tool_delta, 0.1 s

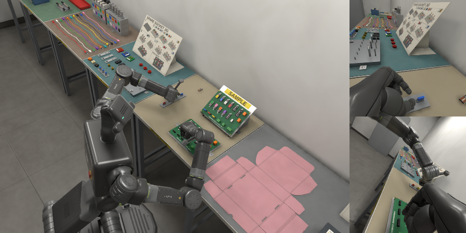R 104 1250 1115, -19 93 31, -48 -36 80, 0, tips 21 44 80, 17 47 124, 6 44 74, -10 40 66, -22 38 60. L 82 1297 1530, 53 72 45, 64 0 -77, 3, tips 15 -33 124, 16 -59 125, 6 -44 74, -10 -40 66, -21 -39 59. Base. Camera 1346, 3 70 71, 100 -5 0

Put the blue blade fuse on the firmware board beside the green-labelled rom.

R488543523496504490500t500500501i499501500m500500500r500500500l500500500 L501500500500500500502t500501500i500497501m500500501r500500500l500500501 B500500500
